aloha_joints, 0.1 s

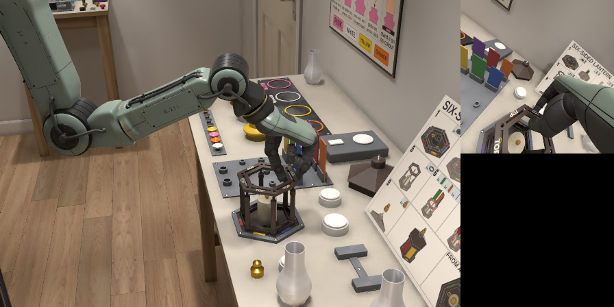R joints 33 7 109 8 -79 -13, 546 -249 967, 0 -1 -100, 94 -33 0, 7, tips 20 37 149, 21 72 150, 8 54 76, -13 51 67. Torso joints 767. Base. Camera 20 -1108 1556, 36 80 -47, 90 -43 -3
[0.581, 0.119, 1.900, 0.147, -1.385, -0.229, 0.06, 0.020, 0.037, 0.149, 0.021, 0.072, 0.150, 0.008, 0.054, 0.076, -0.013, 0.051, 0.067, 0.767, 0.000, 0.000, 0.000]

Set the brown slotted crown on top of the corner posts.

[0.582, 0.113, 1.892, 0.148, -1.371, -0.232, 0.00, 0.021, 0.051, 0.145, 0.023, 0.060, 0.146, 0.008, 0.053, 0.076, -0.013, 0.051, 0.068, 0.767, 0.000, 0.000, 0.000]
